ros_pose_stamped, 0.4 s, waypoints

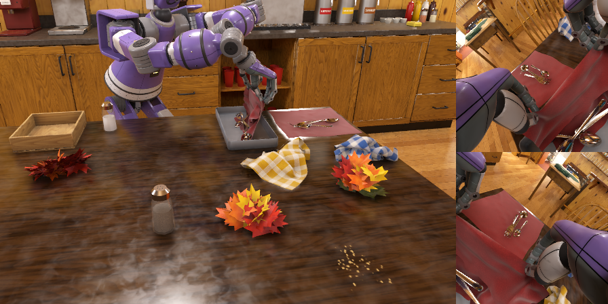R 686 -66 897, 2 4 -100, 52 86 5, 0, tips 16 45 122, 20 57 126, 4 53 124, -12 50 122. L 554 35 893, 0 0 -100, -81 -58 1, 0, tips 15 -45 122, 21 -57 125, 5 -55 124, -13 -54 122. Base. Camera 1350 -999 1258, -59 68 -44, 75 66 0
right_pose: {position: {x: 0.6863, y: -0.0658, z: 0.8972}, orientation: {x: 0.267, y: 0.963, z: 0.023, w: 0.006}}
right_gripper: {position: 0.0000}
right_thumb: {thumb_x: 0.0160, thumb_y: 0.0449, thumb_z: 0.1222}
right_index: {index_x: 0.0197, index_y: 0.0566, index_z: 0.1256}
right_middle: {middle_x: 0.0037, middle_y: 0.0532, middle_z: 0.1244}
right_ring: {ring_x: -0.0124, ring_y: 0.0502, ring_z: 0.1218}
left_pose: {position: {x: 0.5536, y: 0.0348, z: 0.8935}, orientation: {x: 0.890, y: -0.456, z: -0.001, w: 0.002}}
left_gripper: {position: 0.0000}
left_thumb: {thumb_x: 0.0149, thumb_y: -0.0450, thumb_z: 0.1215}
left_index: {index_x: 0.0209, index_y: -0.0571, index_z: 0.1245}
left_middle: {middle_x: 0.0046, middle_y: -0.0553, middle_z: 0.1237}
left_ring: {ring_x: -0.0128, ring_y: -0.0540, ring_z: 0.1221}
base: {forward: 0.0000, left: 0.0000, turn_left: 0.000}

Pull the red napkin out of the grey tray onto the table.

right_pose: {position: {x: 0.6870, y: -0.0654, z: 0.9095}, orientation: {x: 0.277, y: 0.961, z: 0.017, w: 0.008}}
right_gripper: {position: 0.0003}
right_thumb: {thumb_x: 0.0178, thumb_y: 0.0631, thumb_z: 0.1137}
right_index: {index_x: 0.0200, index_y: 0.0422, index_z: 0.1198}
right_middle: {middle_x: 0.0044, middle_y: 0.0473, middle_z: 0.1215}
right_ring: {ring_x: -0.0124, ring_y: 0.0507, ring_z: 0.1218}
left_pose: {position: {x: 0.5539, y: 0.0365, z: 0.9064}, orientation: {x: 0.882, y: -0.471, z: -0.001, w: 0.002}}
left_thumb: {thumb_x: 0.0178, thumb_y: -0.0610, thumb_z: 0.1138}
left_index: {index_x: 0.0206, index_y: -0.0454, index_z: 0.1201}
left_middle: {middle_x: 0.0040, middle_y: -0.0518, middle_z: 0.1223}
base: {forward: 0.0002, left: 0.0000, turn_left: 0.000}
